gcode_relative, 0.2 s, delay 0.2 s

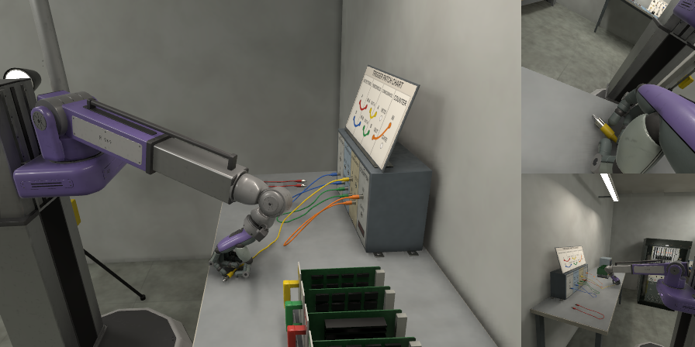R 535 -331 -2, -4 -17 -98, -97 24 0, 7, tips 17 30 104, 18 66 105, 6 37 87, -9 31 79, -18 32 71. Base. Camera 638 -1113 589, -2 93 -37, 100 0 -5

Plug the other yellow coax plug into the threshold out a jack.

G91 G1 X0.0 Y0.0 Z0.0 A0.0 B0.0 C0.0 S0.0
M100 (index) 0.5 -2.4 -0.6
